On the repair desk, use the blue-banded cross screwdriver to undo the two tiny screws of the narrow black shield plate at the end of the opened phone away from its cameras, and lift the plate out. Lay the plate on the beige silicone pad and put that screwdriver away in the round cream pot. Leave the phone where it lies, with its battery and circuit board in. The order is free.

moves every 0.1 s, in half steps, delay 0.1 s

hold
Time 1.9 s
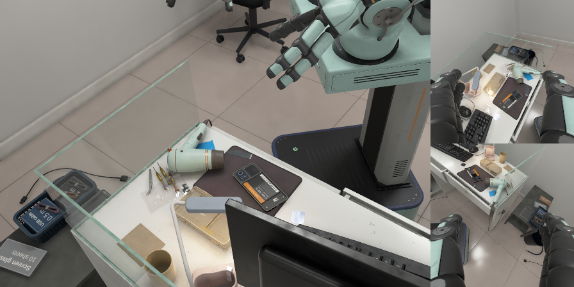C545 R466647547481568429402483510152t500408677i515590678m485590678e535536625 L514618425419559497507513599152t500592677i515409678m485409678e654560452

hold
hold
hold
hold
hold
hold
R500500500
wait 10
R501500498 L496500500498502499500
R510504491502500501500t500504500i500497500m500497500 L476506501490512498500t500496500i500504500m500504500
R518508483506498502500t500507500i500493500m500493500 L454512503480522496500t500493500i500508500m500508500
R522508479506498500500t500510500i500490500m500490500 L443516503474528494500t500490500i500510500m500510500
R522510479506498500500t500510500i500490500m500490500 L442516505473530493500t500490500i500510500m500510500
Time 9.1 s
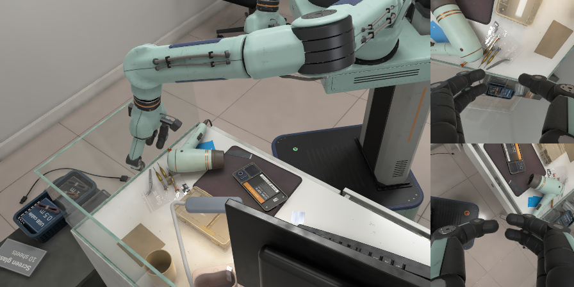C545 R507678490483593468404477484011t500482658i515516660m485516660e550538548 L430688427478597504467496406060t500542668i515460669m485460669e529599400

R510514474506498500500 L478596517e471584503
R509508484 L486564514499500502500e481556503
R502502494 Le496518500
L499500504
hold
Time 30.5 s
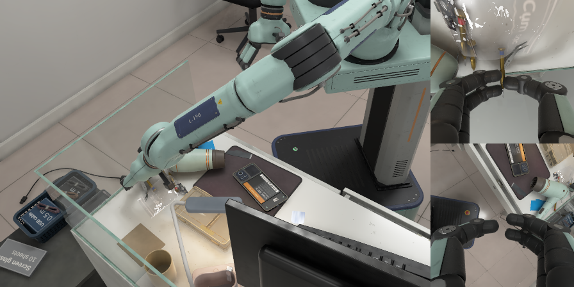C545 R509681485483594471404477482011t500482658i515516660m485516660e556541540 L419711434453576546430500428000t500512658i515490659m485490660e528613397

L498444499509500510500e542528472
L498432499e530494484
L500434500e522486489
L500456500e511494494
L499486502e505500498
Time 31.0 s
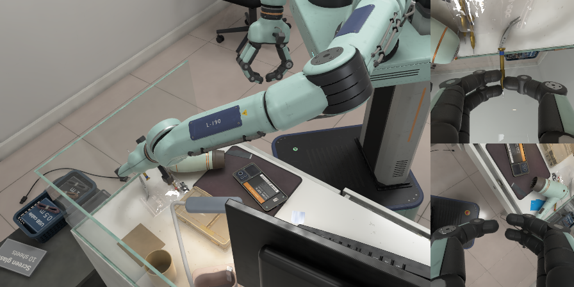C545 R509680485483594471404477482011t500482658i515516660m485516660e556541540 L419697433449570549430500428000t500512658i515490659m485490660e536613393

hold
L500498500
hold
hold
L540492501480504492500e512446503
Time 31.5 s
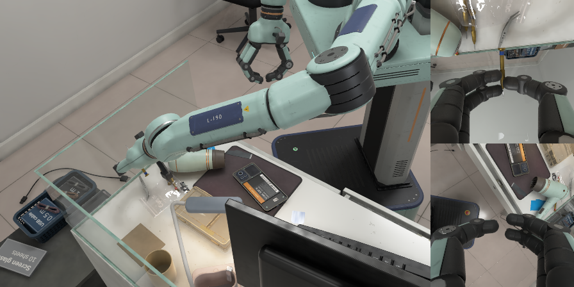C545 R509681486483594471404477482011t500482658i515516660m485516660e556541540 L419695433449570550430500428000t500512658i515490659m485490660e537613392

L580486500458508485500e524392510
L592478501450510484500e521370523
L586482500453508483500e507368542
L582488499453508483500e496368559
L590490497451510482500
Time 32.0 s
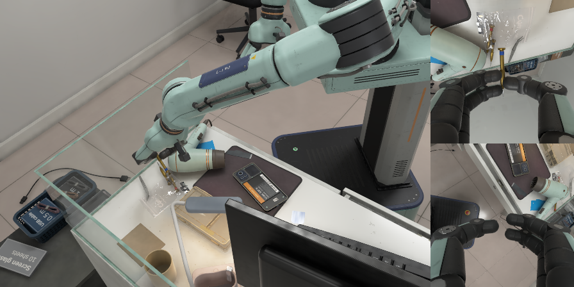C545 R509681485483594471404477482011t500482658i515516660m485516660e557541539 L438692433460588525425484436000t500512658i515490659m485490660e540583400

L597492494455510482500
L605496486468510483500
L610506479480512485500
L613512477484514487500
L610514478484514487500
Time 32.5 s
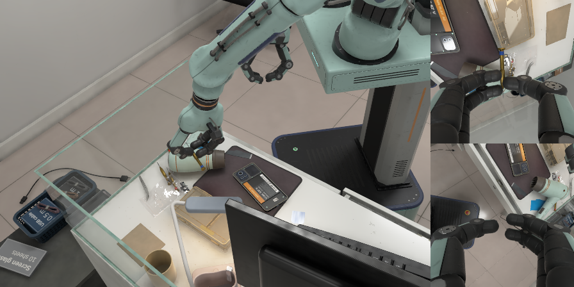C545 R509681485483594471404477482011t500482658i515516660m485516660e557541539 L465692428472596501417476450000t500512658i515490659m485490660e546562411

L610514479484512487500e533466513
L608516479486512486500
L609520477486512486500
L609522477491512485500
L609526477500512485500
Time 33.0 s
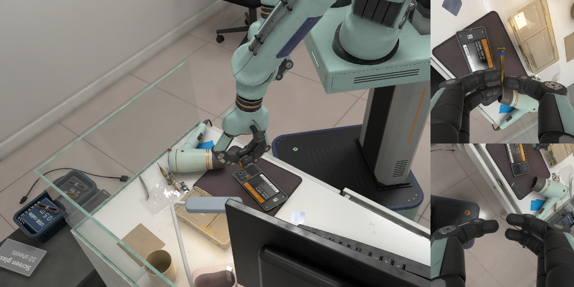C545 R509681485483594471404477482011t500482658i515516660m485516660e556541539 L491696423481598491410479462000t500512658i515490660m485490660e553555414

L605530475506512485500
L603534475510510485500e537506483
L603536475510510485500e535514477
L602540477511512483500t500494496m500503499e531520471
L588546479510510485500
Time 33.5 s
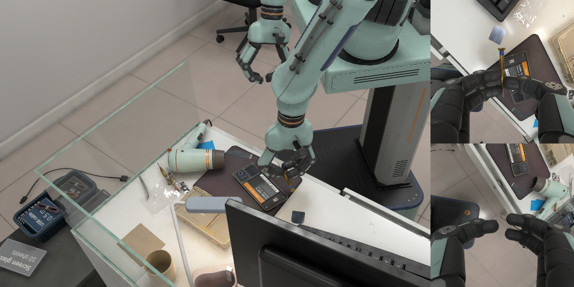C545 R509680486483594471404477482011t500482658i515516660m485516660e556541540 L521705416494600498404494472000t500512658i515490660m485490660e564556410

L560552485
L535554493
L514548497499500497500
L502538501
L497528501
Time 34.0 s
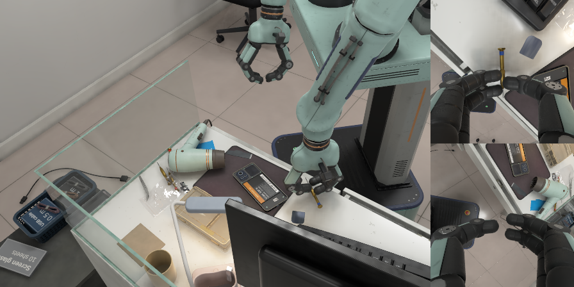C545 R509681486483594471404477482011t500482658i515516660m485516660e556541540 L533718413500600502403501475000t500512658i515490660m485490660e562566402

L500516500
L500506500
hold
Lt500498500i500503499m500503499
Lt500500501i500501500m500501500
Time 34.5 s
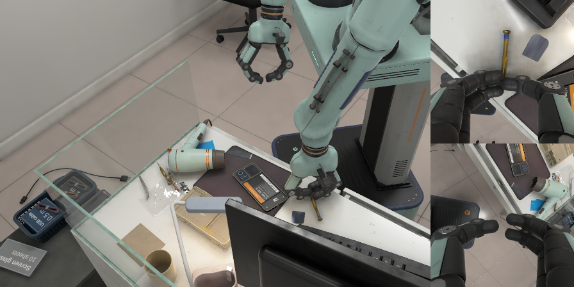C545 R509681486483594471404477482011t500482658i515516660m485516660e556541540 L533721413500600501403501475000t500509656i515492659m485492659e561568400

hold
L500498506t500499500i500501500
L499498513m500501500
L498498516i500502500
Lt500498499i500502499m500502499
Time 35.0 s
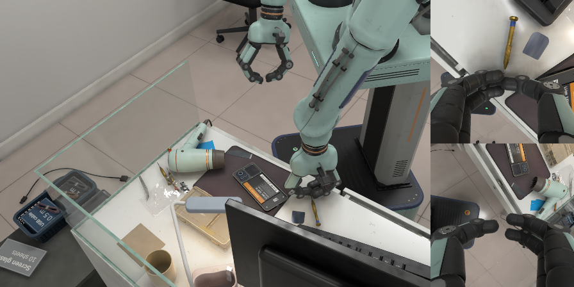C545 R509681486483594471404477482011t500482658i515516660m485516660e556541540 L533721415500600501403501475000t500509657i515493659m485493659e561568401

Lt500497499i500503499m500502499
Lm500503499
L501494498t500499499i500501499m500501499
L500486494t500504501i500495501m500496501
L500484485500502500500t500509501i500490501m500490501
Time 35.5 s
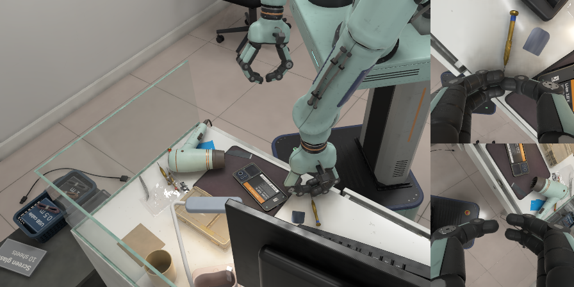C545 R509681485483594471404477482011t500482658i515516660m485516660e556541540 L533721415500600501403501475000t500508657i515495659m485494658e561568401

L502488475500506500500t500510502i500490501m500490501
L503494465500510500500i500493501
L504498458500514500500m500496501
L502502458500516500500
L501504460499516502500
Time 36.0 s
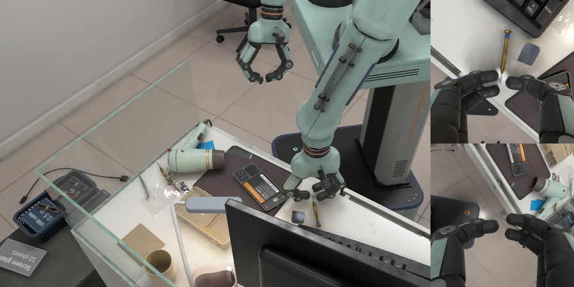C545 R509681486483594471404477482011t500482658i515516660m485516660e556541540 L533718408500600501402501482011t500518659i515484660m485484660e562565403

L501508470499512502500
L502512486
L500514496
L500512500
L500508500
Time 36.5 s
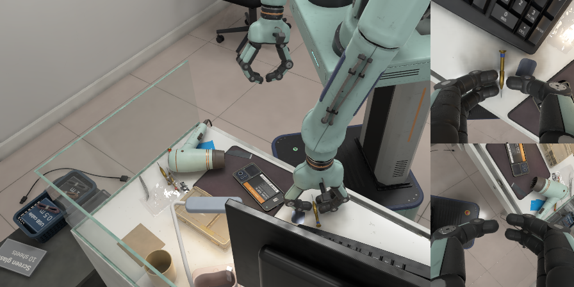C545 R509681485483594471404477482011t500482658i515516660m485516660e556541540 L533721402500600501400500490012t500518659i515484660m485483660e563568400

hold
hold
Lt500499500
Lt500495500i500503500m500504500
Lt500494500i500505500m500505500
hold
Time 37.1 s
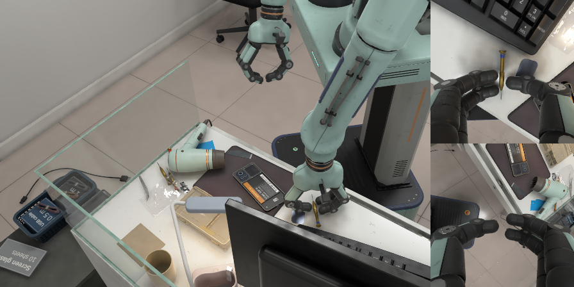C545 R509681486483594471404477482011t500482658i515516660m485516660e556541540 L533721402500600501401500490008t500516658i515485660m485485660e563568400

Lt500496500i500504500m500505500
Lt500502500i500504500m500501500
Lt500500499i500501500
Lt500499498i500501499m500501499
hold
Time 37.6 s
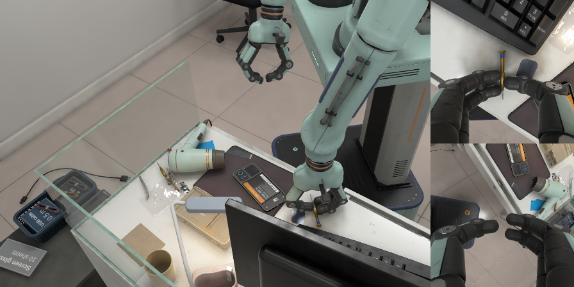C545 R509681486483594471404477482011t500482658i515516660m485516660e556541540 L533721402500600501401500490002t500514658i515489660m485488660e563568400

Lt500497499m500502499
Li500501500
hold
hold
L501498513500496500500
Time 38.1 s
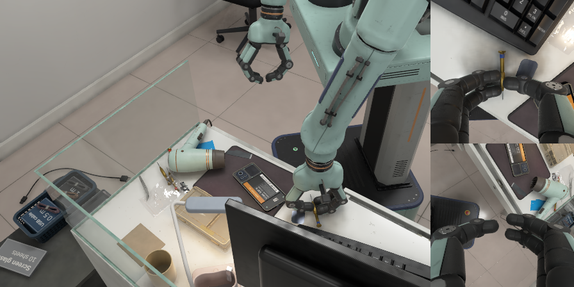C545 R509681486483594471404477482011t500482658i515516660m485516660e556541540 L533721402500600501401500490001t500512658i515489659m485488659e563568400

L500494526500490500500
L500494539500486500500
L498498542500482500500i500502499
L498502536501484498500t500498499i500503499m500502500
L498506525501488498500t500497499
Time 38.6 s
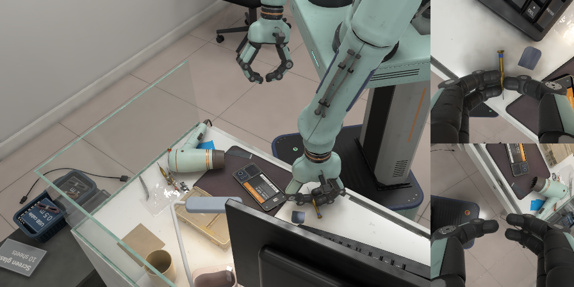C545 R509681486483594471404477482011t500482658i515516660m485516660e556541540 L533721410500600501402500479001t500512658i515489659m485489659e560567402

L499504513m500503499
Lt500496498i500503499
Lt500495497m500504498
Li500504498
hold
Lt500497499i500502499m500502499
Lt500500501i500500501m500500501
Lt500501500i500499500m500499500
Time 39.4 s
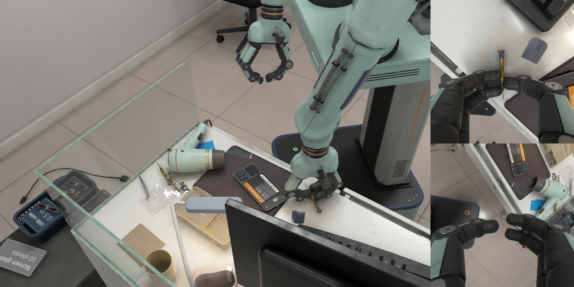C545 R509681486483594471404477482011t500482658i515516660m485516660e556541540 L533721412500600501403500475001t500513658i515489659m485489660e560568401

hold
Lt500502500i500498500m500498500
L500502500t500502500i500498500m500498500
Lt500505500i500495500m500495500
Lt500505500
Lt500505500i500497500
hold
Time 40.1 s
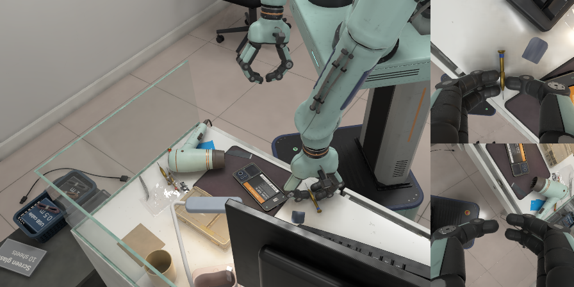C545 R509681486483594471404477482011t500482658i515516660m485516660e556541540 L533721412500600501403501475009t500517658i515485659m485485659e560568401

Lt500502500
Lt500500501
Lt500499500
Lt500498500
Lt500498500e511506494
Le524510488
Le530514484
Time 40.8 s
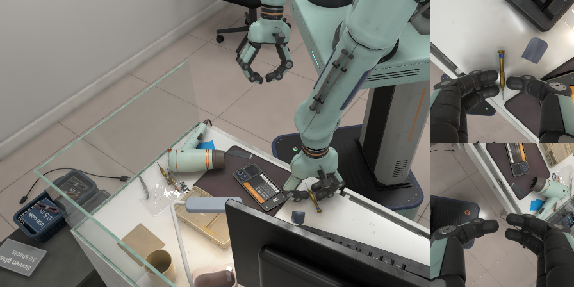C545 R509681486483594471404477482011t500482658i515516660m485516660e556541540 L533721412500600501403501475011t500518658i515484659m485484660e561568401

Le533514483
Le533516483
Lt500501500e535518484
Li500499500e535518484
Le534520486
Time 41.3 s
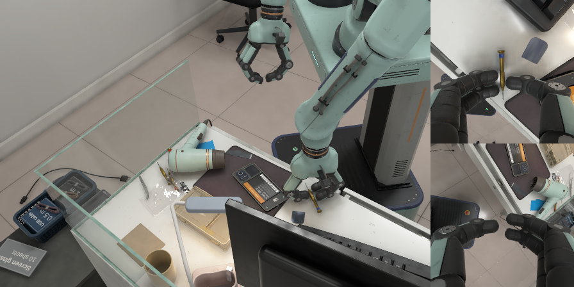C545 R509681486483594471404477482011t500482658i515516660m485516660e556541540 L533721412500600501403501475011t500517658i515484659m485484660e569572397

Le534520486
Le535522484
Lt500500501i500500501e536524484
Le536526484
Li500500501e536526486
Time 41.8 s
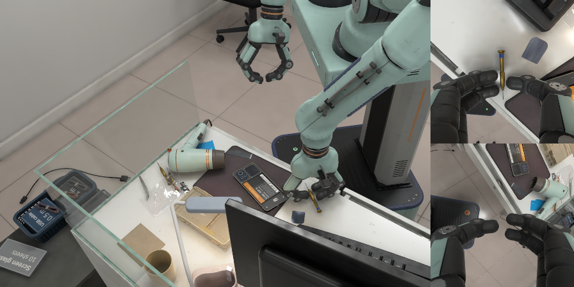C545 R509681485483594471404477482011t500482658i515516660m485516660e556541540 L533721412500600501403501475012t500518658i515484660m485484660e580579392

Le536530486
Le538532487
Li500499500e538534487
Lt500501500e535532488
L500488500
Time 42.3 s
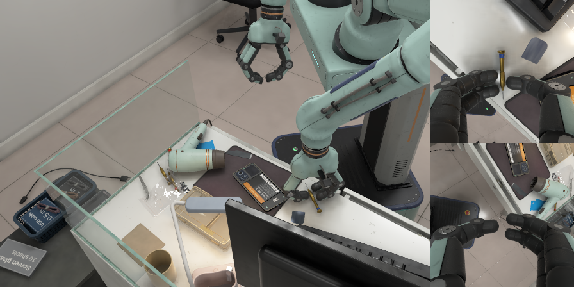C545 R509681486483594471404477482011t500482658i515516660m485516660e556541540 L533721412500600501403501475012t500518658i515484660m485484660e587585389

L501470496500498500500e517478511
L501456487500490500500e520460519
L503452477500478500500e523458522
L504446463500460500500e528452526
L505440455500446500500e530448532
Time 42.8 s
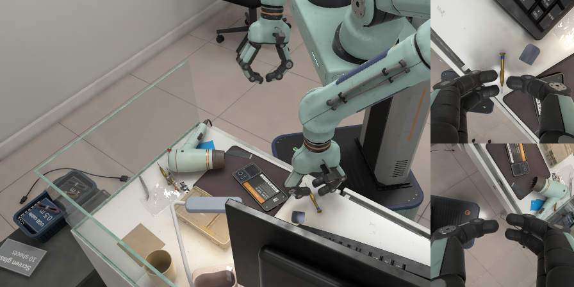C545 R509681485483594471404477482011t500482658i515516660m485516660e556541540 L534712408500600501407500465013t500519659i515483660m485484660e595578394

Re491498505 L503454467500458500500e521464523
Re483498510 L500480485
Re478496513
Re480496513 L500502500
hold
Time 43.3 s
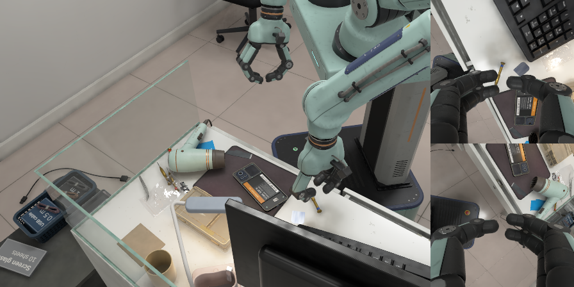C545 R509681485483594471404477482011t500482658i515516660m485516660e554540541 L534705403500600501417501444013t500519659i515483660m485484660e597573397

Re485498509
hold
Re483498510
hold
Re485498509
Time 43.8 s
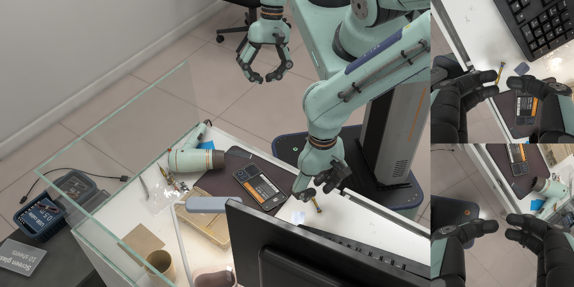C545 R509681486483594471404477482011t500482658i515516660m485516660e549540544 L534705403500600501417501444013t500519659i515483660m485484660e597573397

hold
Re489500506
hold
Re489500506
hold
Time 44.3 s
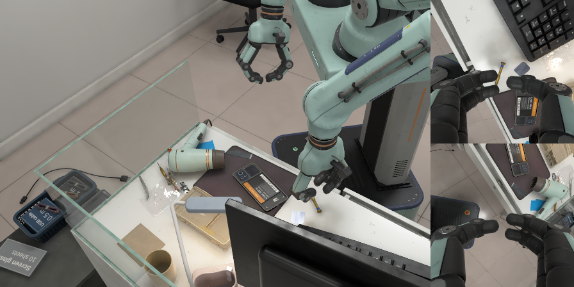C545 R509681485483594471404477482011t500482658i515516660m485516660e547540545 L534705403500600501417501444013t500519659i515483660m485484660e597573397

Re489500506
hold
Re489500506
hold
Re489500506
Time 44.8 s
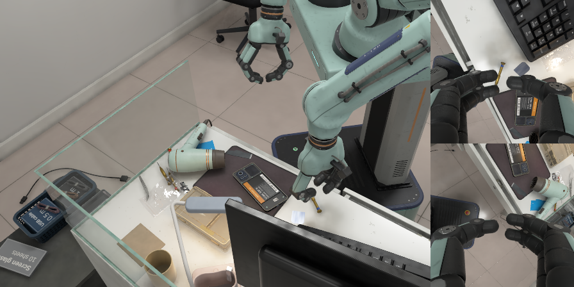C545 R509681486483594471404477482011t500482658i515516660m485516660e545540546 L534705403500600501417501444013t500519659i515483660m485484660e597573397

hold
Re489500506
hold
Re489500506
R501502496 L501496498500496500500
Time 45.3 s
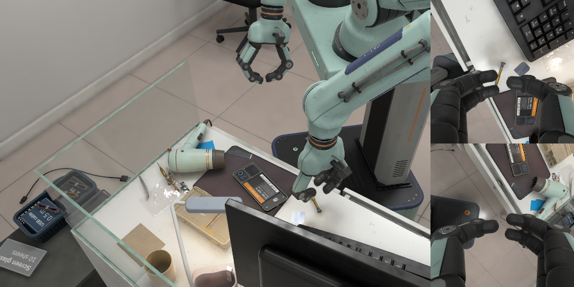C545 R509681486483594471404477482011t500482658i515516660m485516660e542540548 L534705403500600501417501444013t500519659i515483660m485484660e597573397

R512512464505500498500e487518478 L503472477500476500500
R527526422510498496500e487538447 L503444454500452500500
R532532399514498493500e488552428 L505430439500440500500
R535534398514498493500e492558423 L507430440500436500500
R537534398512500492500 L507432440500436500500
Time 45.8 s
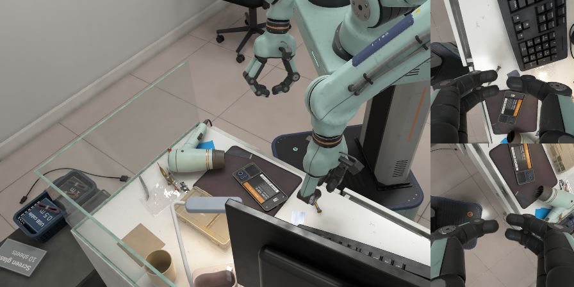C545 R514686470487597478404482479011t500482658i515516660m485516660e539550535 L535693393500600501441500419013t500519659i515483660m485484660e602564404

R536534400511498494500 L507432440500436500500
R535534398511498494500 L505434439500436500500
R534534399511498494500 L507434440501436498500e500474526
R531532407511500494500 L505438444500440500500e498480521
R528530414509500493500 L506444448500446500500e495482517
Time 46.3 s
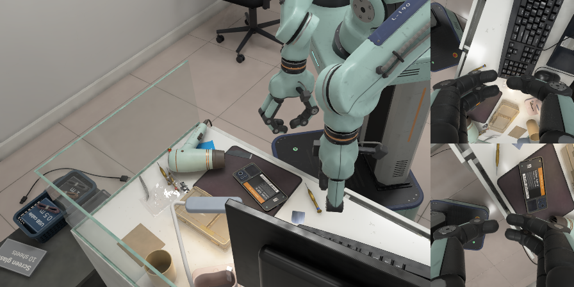C545 R523695444493599490403491477011t500482658i515516660m485516660e540570515 L537676378500600500495500400013t500519659i515483660m485484660e602556411

R525526422509498495500 L505450455500452500500e492484514
R521524431509498495500 L503458460500458500500e492488510
R520522439506498496500 L502472475500472500500e493492506
R518522445506500496500 L502488490e496496500
R512516464 Le498500499
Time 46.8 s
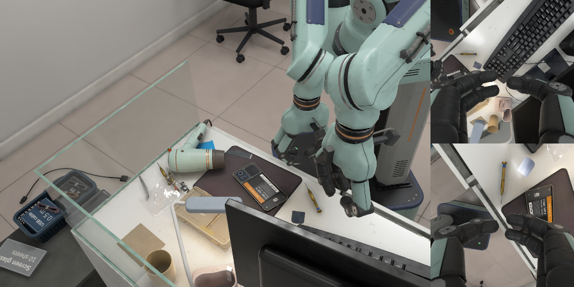C545 R529701427498600498403498476011t500482658i515516660m485516660e543588505 L537666368499600500529500404013t500519659i515483660m485484660e601553414

hold
hold
R497498501
hold
Lt500502502i500498502m500497502
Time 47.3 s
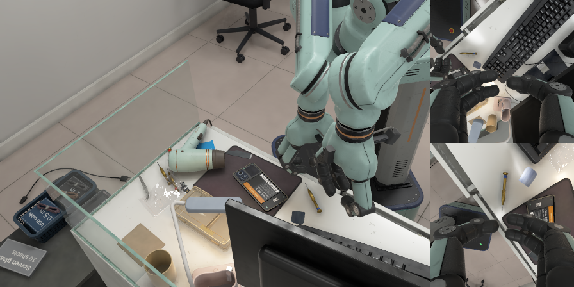C545 R531703422499600500403499476011t500482658i515516660m485516660e544596502 L537665368499600500530500405013t500519659i515483660m485484660e601553414

Lt500514513i500484513m500484513
Lt500538521i500458521m500458521
Lt500557517i500444517m500444517
Lt500553506i500449505m500448506
Lt500536498
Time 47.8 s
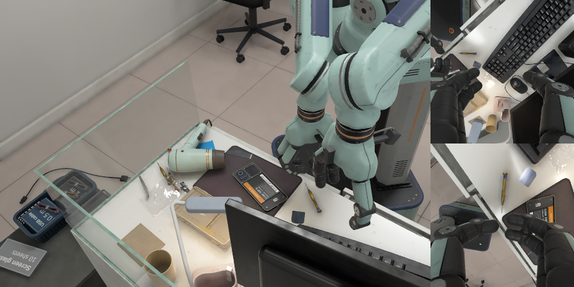C545 R530703422499600500403499476011t500482658i515516660m485516660e544596502 L537665368499600500530500405122t500573680i515428682m485428681e601553414

Lt500519496i500481496m500482497
Li500490498m500491498
hold
hold
Re486504503
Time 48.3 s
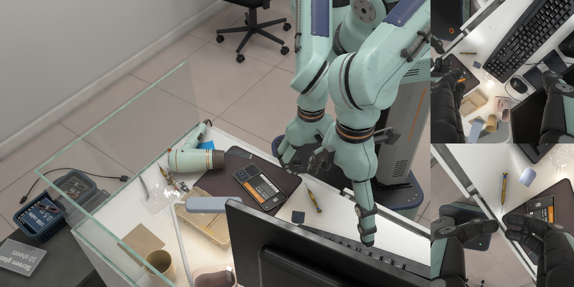C545 R530703422499600500403499476011t500482658i515516660m485516660e544596502 L537665368499600500530500405152t500592677i515409678m485410678e601553414

Re476506506
Re474508505
Re479508504
Re479508504
R503512493 Lt500496500i500504500m500503500
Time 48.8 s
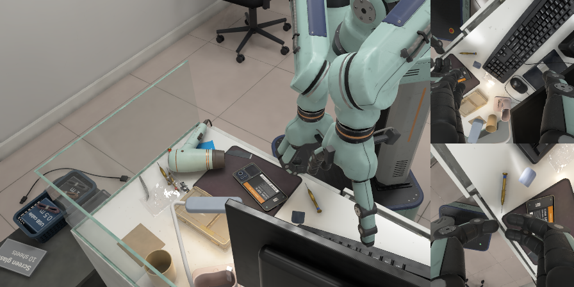C545 R530703422499600500403499476011t500482658i515516660m485516660e540597503 L537665368499600500530500404152t500592676i515409678m485410678e601553414

R505534478501500498500 Lt500493500i500508500m500506500
R508552469503502499500 Lt500490500i500510500m500509500
R507554466 Lt500490500i500510500m500510500
R506548468500502500500 Lt500490500i500510500m500510500
R505540476 Lt500492500i500510500m500510500
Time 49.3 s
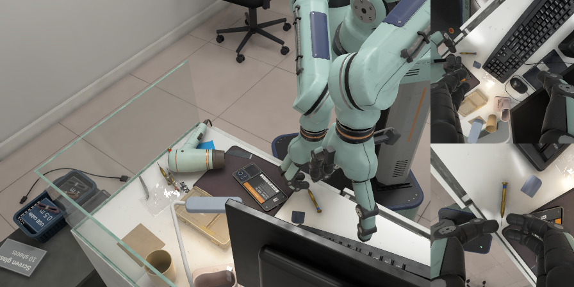C545 R532714415500600501403500477011t500482658i515516660m485516660e544617498 L538665368499600500530500405132t500578677i515424678m485423679e601553414

R505536483 Lt500494500i500511500m500510500
R502528490 Lt500494500i500511500m500510500
R500520496 Lt500494500i500511500m500510500
R499514497 Lt500493500i500511500m500510500
R500512500 Lt500492500i500512500m500510500
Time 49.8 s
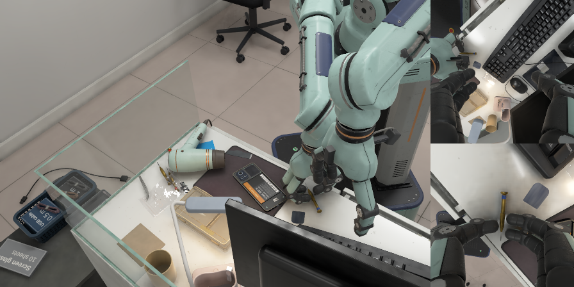C545 R533721413500600501403500477011t500482658i515516660m485516660e548630497 L537665368499600500530500404106t500568677i515440678m485438679e601553414

Lt500492500i500512500m500511500
Lt500492500i500512500m500511500
Lt500492500i500511500m500511500
Ri500500501 Lt500491500i500511500m500511500
Rt500500501m500500501 Lt500491500i500512500m500511500
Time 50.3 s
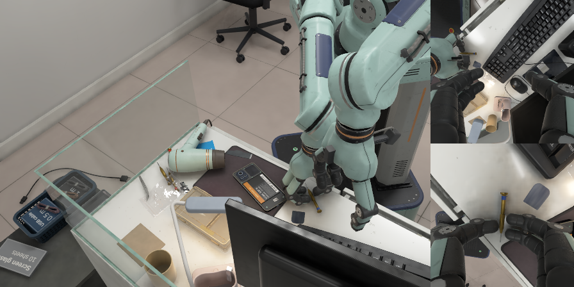C545 R533721413500600501403500477011t500482658i515516659m485516660e548629497 L538665368499600500530500404080t500557677i515456678m485453679e601553413

Lt500491500i500512500m500512500
Ri500501501 Lt500490500i500512500m500512500
Lt500489500i500512500m500512500
Ri500501501 Lt500489500i500512500m500512500
Lt500489500i500505500m500512500
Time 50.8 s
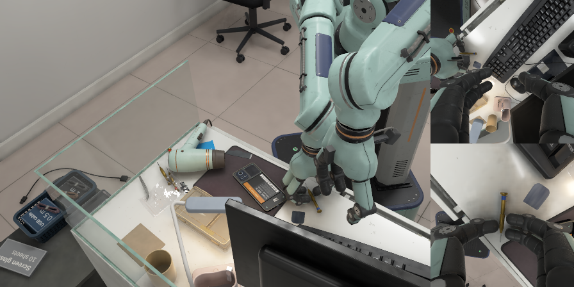C545 R533721413500600501403500477011t500483658i515516660m485516660e548629497 L538665368499600500530500404048t500542677i515473678m485470679e601553413

Rm500501501 Lt500489500i500505500m500506500
Lt500488500m500505500
Lt500488500
Lt500496499i500504499m500504499
Rt500501501i500499501m500499501 Lt500498499i500500499m500501499
